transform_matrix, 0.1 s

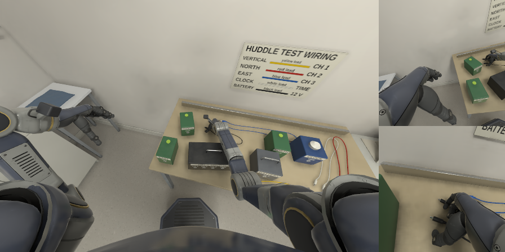R 630 -146 13, 17 39 -90, 85 -52 -6, 37, tips 16 10 120, 15 81 114, 6 43 75, -10 40 66, -22 39 60. L 373 303 389, 0 -34 -94, -100 1 0, 96, tips 15 12 123, 21 -106 124, 4 -106 125, -13 -107 122, -28 -104 102. Base. Camera 107 0 765, 58 -1 -81, -2 -100 0
right matrix: 0.493 0.853 0.172 0.630 0.759 -0.518 0.394 -0.146 0.425 -0.064 -0.903 0.013; gripper: 0.037; thumb: 0.016 0.010 0.120; index: 0.015 0.081 0.114; middle: 0.006 0.043 0.075; ring: -0.010 0.040 0.066; little: -0.022 0.039 0.060
left matrix: -0.006 -1.000 0.000 0.373 -0.941 0.005 -0.339 0.303 0.339 -0.002 -0.941 0.389; gripper: 0.096; thumb: 0.015 0.012 0.123; index: 0.021 -0.106 0.124; middle: 0.004 -0.106 0.125; ring: -0.013 -0.107 0.122; little: -0.028 -0.104 0.102
base: 0.000 0.000 0.000

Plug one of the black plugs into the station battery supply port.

right matrix: 0.491 0.853 0.178 0.630 0.762 -0.519 0.386 -0.144 0.422 -0.054 -0.905 0.014; gripper: 0.026; thumb: 0.016 0.018 0.107; index: 0.016 0.071 0.108; little: -0.021 0.039 0.060
left matrix: -0.006 -1.000 0.000 0.372 -0.941 0.005 -0.339 0.303 0.339 -0.002 -0.941 0.390
